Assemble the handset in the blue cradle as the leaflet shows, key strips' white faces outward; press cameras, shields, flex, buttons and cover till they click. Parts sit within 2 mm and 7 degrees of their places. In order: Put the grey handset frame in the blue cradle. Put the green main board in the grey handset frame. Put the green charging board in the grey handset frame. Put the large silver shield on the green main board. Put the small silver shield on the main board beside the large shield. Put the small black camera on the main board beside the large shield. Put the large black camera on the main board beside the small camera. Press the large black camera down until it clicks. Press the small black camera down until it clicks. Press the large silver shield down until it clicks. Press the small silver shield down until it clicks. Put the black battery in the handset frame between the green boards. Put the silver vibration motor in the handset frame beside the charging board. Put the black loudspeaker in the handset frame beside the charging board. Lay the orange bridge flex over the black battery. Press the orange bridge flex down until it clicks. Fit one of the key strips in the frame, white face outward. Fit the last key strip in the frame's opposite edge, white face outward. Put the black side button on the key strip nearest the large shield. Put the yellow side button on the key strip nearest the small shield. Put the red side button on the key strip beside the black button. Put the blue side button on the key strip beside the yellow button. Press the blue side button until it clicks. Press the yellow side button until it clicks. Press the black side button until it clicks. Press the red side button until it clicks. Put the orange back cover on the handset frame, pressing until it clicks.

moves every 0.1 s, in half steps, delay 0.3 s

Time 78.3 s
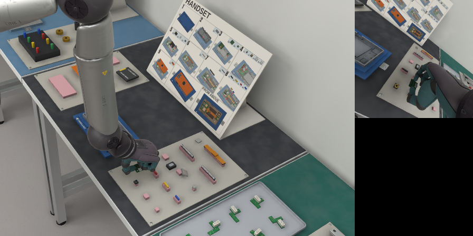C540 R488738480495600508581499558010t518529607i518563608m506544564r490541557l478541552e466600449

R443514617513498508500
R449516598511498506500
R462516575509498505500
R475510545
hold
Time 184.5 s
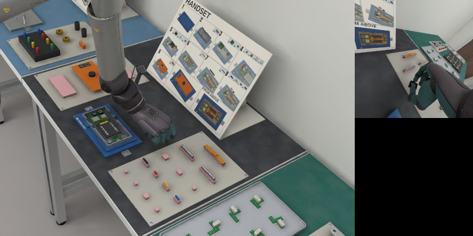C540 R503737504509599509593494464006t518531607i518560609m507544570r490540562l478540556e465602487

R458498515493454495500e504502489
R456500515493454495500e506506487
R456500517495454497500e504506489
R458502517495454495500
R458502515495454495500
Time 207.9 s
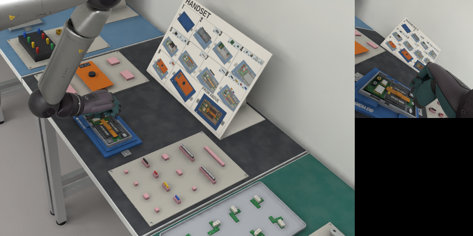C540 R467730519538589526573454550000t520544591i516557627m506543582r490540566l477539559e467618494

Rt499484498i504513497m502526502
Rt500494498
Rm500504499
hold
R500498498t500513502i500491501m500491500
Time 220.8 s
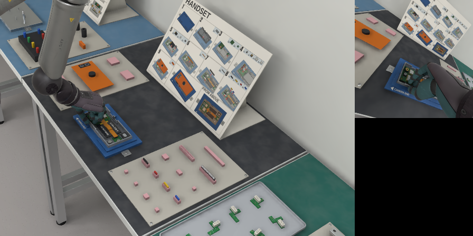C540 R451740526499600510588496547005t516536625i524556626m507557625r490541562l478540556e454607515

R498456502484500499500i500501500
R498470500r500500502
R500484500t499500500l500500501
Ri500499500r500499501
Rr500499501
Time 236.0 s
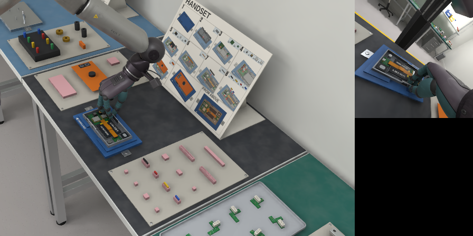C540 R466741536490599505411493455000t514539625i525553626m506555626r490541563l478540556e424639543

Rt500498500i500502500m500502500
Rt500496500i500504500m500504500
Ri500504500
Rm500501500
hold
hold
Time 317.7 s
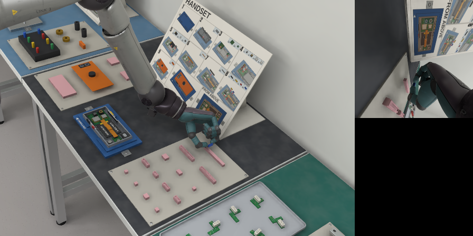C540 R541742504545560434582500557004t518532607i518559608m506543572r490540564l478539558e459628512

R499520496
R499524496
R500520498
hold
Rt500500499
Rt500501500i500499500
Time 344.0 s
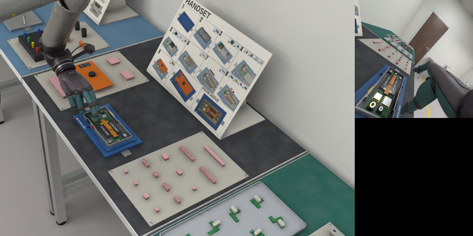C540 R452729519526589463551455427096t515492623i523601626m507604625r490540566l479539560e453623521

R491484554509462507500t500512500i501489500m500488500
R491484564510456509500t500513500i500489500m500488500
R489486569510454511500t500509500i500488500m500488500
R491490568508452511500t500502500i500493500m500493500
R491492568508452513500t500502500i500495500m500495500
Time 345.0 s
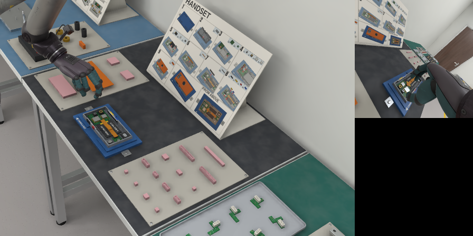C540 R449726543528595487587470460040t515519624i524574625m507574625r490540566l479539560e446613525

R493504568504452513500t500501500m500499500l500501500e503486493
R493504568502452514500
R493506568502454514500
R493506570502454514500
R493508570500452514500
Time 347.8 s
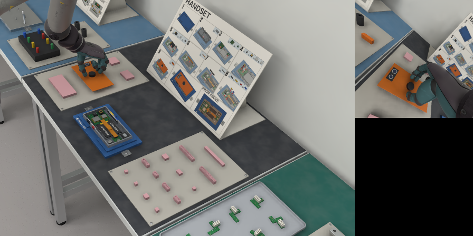C540 R444741590500600500582500557037t515521624i524572625m507573625r490540566l478540560e446617527

Rt500512500i500488500m500488500
Ri500488500m500488500
Rt500503500i500498500m500498500
Rt500505499i499497499m500499499r501500499l501500499
Rt501509497i499495498m500497498r501500497l501500497
Rt501511497i499493498m499494498r500500497
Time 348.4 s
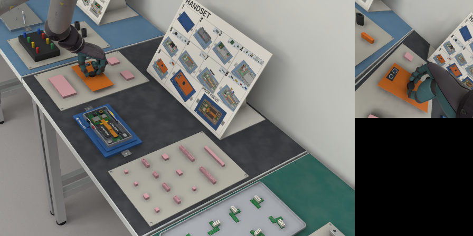C540 R444742590500600500582500557018t515530625i524563626m507563626r490540566l478540560e446617527

Rt501507498i499495499m499496499r500500497l501500497
Rr500500497
R500492498m500497499l500500498
R500484498r500500497l500500498
R500470498t501508498l500500498
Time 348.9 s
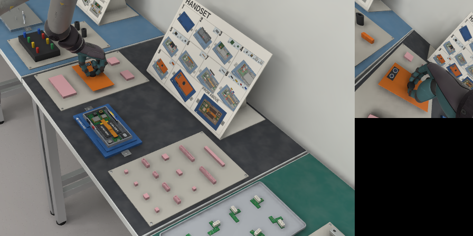C540 R444742590500600500582500557017t515531624i523562625m506563625r490540562l479540556e446617527

R499460496r500501497l500501498
R499464496l500501498
R499476496500498500500i500495498
Rt501509498i500494498m500496499r499501499l500501499
Rr499501499l500501499
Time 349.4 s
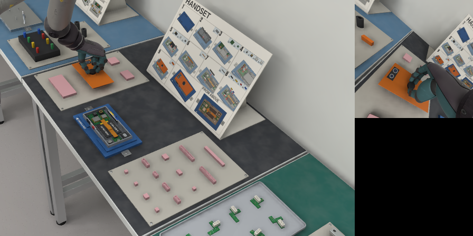C540 R444737590500600500583500556017t515531624i523562626m506562625r490541558l479540553e446613526

hold
Rt501510497r500501499
hold
Rm500496498r500501499
R503494481t501510497
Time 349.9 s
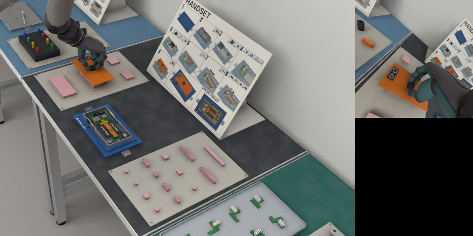C540 R444735590500600500582500557016t515531624i524562625m506562625r490542557l478542551e446612526

R511490460
R522482425i498494498
R531478395e540464438
R536478374500502500500e546462425
R540482362498502500500e549466417
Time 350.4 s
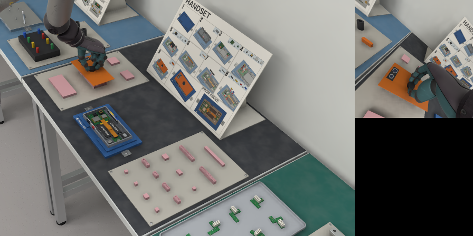C540 R445735586500600500582500557016t515531624i524562625m506562625r490543556l478542551e448609523

R539488360e545470415
R539492360498500498500e544476412
R537496360e543484406
R539500360498500498500e542488402
R540504362e538494400
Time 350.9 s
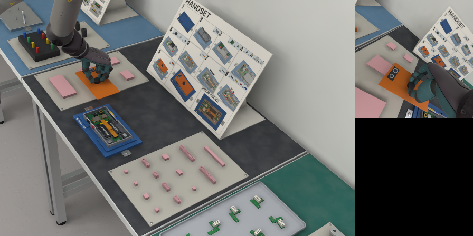C540 R452731564500600499583500556016t515531624i523562625m506562625r490543556l478542551e456603510

R538510364498502500500e535502397
R531514383e529508408
R525514405
R514510439
R509504466
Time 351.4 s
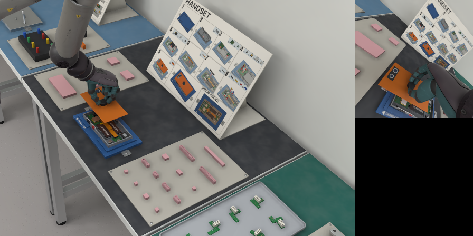C540 R461732534501600498583500556016t515531624i523562625m506562625r490543556l478542551e465601486

hold
hold
R500498498500500498500
hold
hold
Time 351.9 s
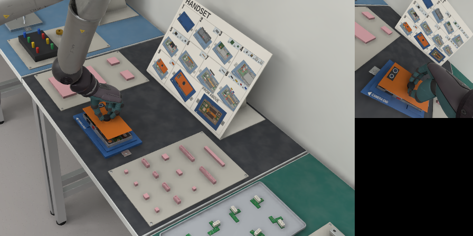C540 R463734524501600498583500556016t515531624i523562625m506562625r490543556l478542551e467602480

hold
R498510500502500502500
R498520500503498504500
R500524498
R500522498
R500516498
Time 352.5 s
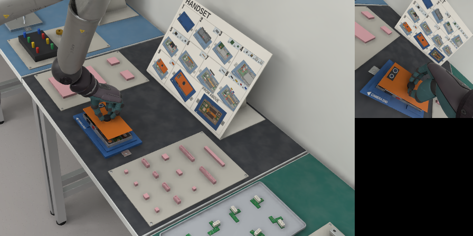C540 R463734524502600498583500556016t515531624i523562625m506562625r490543556l478542551e467602480

R498512498t500511497
R498510500
R498510500
R500512500
R500516498
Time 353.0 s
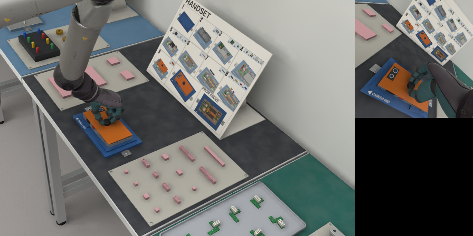C540 R463738524500600499582501557016t515531624i523562625m506562625r490543556l478542551e468607479

R500520498
R500524498
R500526498
R498528498
hold
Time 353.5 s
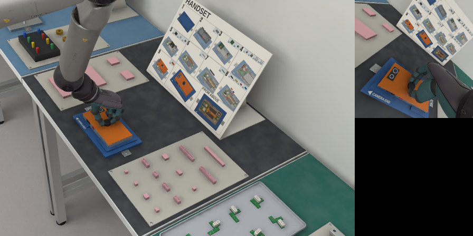C540 R463739524500600499582500557016t514531624i523561625m506562624r490543556l478542551e469608480

R498526498
R498520498
R498510498
R498504498
R498498498
hold
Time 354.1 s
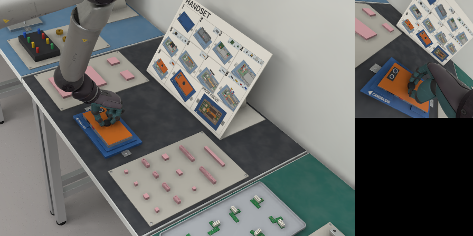C540 R463739524500600499582501557016t514530624i523561625m506562624r490543556l478542551e469608480

Rt502508498i500496499
Rt501503500i500498500m500499500
Rt500499500i500501500m500501500
Rt499497500i499503500m500503500
Rt500495500i500505500m500505500
Rt500492500i500509500m500509500r500500503l501498502
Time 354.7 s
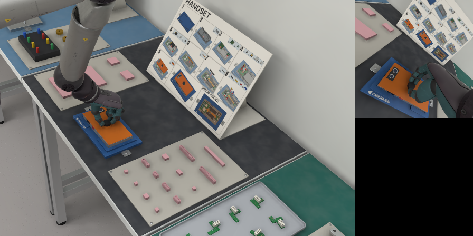C540 R463739524500600499582501557018t514530624i524562625m506562625r490543556l478542551e468607480

Rt501492500i501509500r500499504l501498505
Ri500508500m500504501r500498507l500499504
Rt501499500i500506500r500499504l500499503
Rr500501503l500500502
R500498498i500501500r500500502
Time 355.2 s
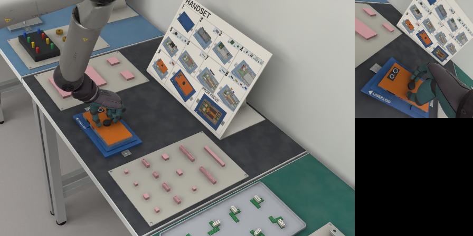C540 R463739524500600499582501557036t514521624i524571625m506572625r490542559l479540554e468607480

R500494498i500497500m500501500r500500502l500500502
R500488498l501499502
R500474498502500500500r500499501l500500502
R498462498r500499501
R498456498r500499501l500500501
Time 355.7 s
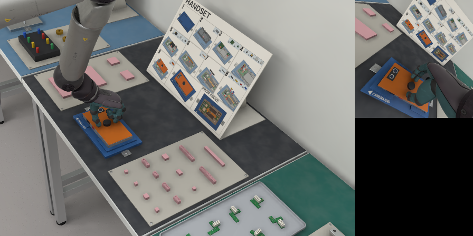C540 R463738524500600499582501557037t515521624i523573625m506572625r490541564l478539558e468607480

R498458498e489460486
R500470498e492472487
R500484498e496486490
Re498494498
hold
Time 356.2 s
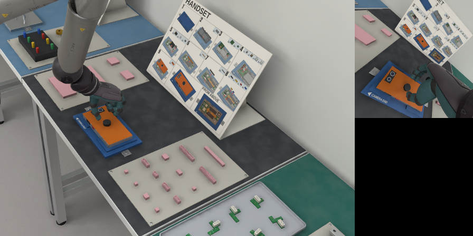C540 R463731524500600500582500557037t515521624i523573625m506573625r490540566l478539560e466599478

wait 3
R498500498
hold
hold
R492486491t500488500i500512500m500512500
R487472482
R478452467t500491500
R470440454i500502500
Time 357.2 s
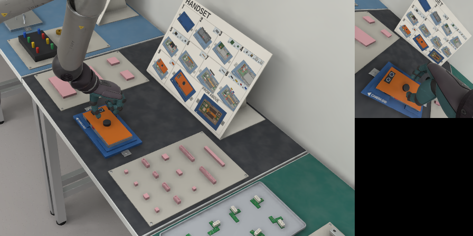C540 R463730524500600500582500557038t515521624i523573625m506573625r490540566l478539560e466598477

R461434440
R458434430500500502500
R456444428
R458454430
R464472441
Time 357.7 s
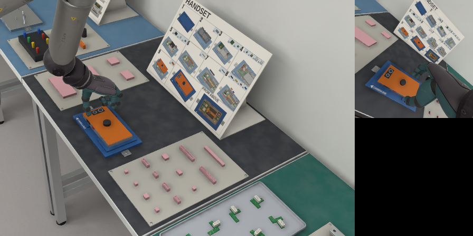C540 R458720516500600500582500557060t515509624i523584625m506585625r490540566l478539560e461587470

R470484454
R481494471e501502469
Re503504479
hold
hold
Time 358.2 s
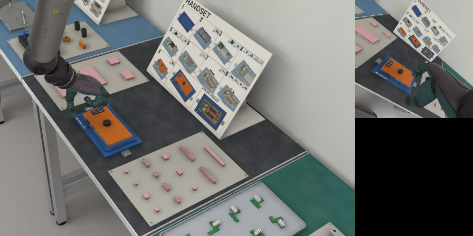C540 R451713504500600500582500557060t515509624i523584625m506585625r490540566l478539560e458581461

hold
hold
hold
hold
hold
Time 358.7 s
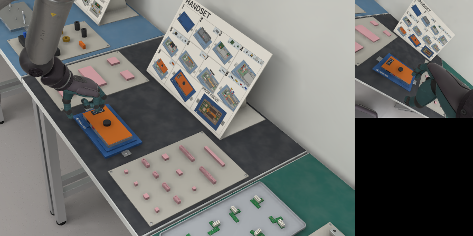C540 R450713503499600500582501557060t515509624i523584625m506585625r490540566l478539560e458582460

hold
hold
hold
hold
hold
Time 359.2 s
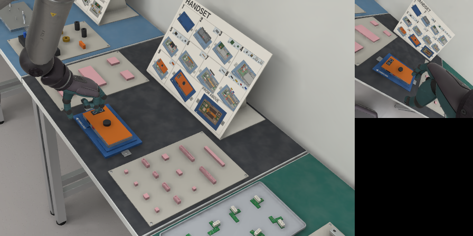C540 R450713503499600500582501557060t515509624i523584625m506585625r490540566l478539560e458582460

done
